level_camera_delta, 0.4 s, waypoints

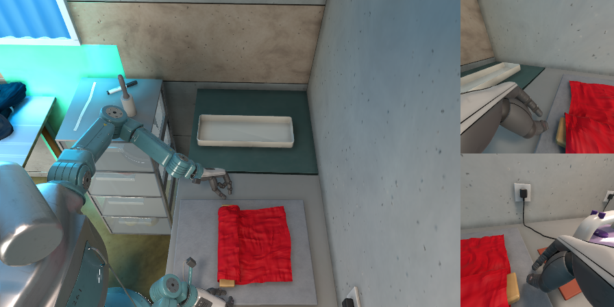R -12 1150 342, 41 80 45, 74 0 -67, 3, tips 15 34 124, 16 60 125, 6 43 74. L -15 1152 713, 42 80 -44, -72 -1 -69, 4, tips 15 -33 125, 15 -60 126, 7 -43 74. Camera 1194, 0 79 62, 100 0 0

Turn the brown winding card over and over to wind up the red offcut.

R496507500503504499501t500499500i500501500m500500500 L496506500497496499499t500500500i500500500m500500500
